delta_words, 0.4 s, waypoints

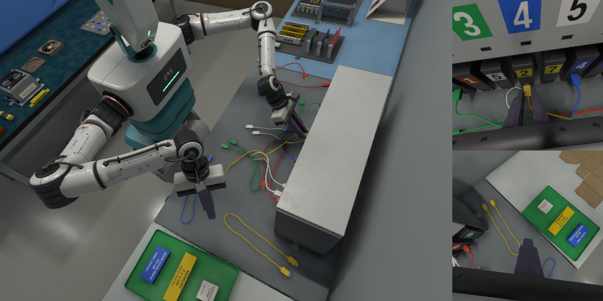R -139 755 244, 6 94 -34, -99 0 -16, 0. L 196 906 610, 52 81 -27, -46 0 -89, 16. Base. Camera 968, -11 85 52, 99 13 0

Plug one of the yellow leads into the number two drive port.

R right 0 open 1 L right 8 near 6 tipaway 0 close 16
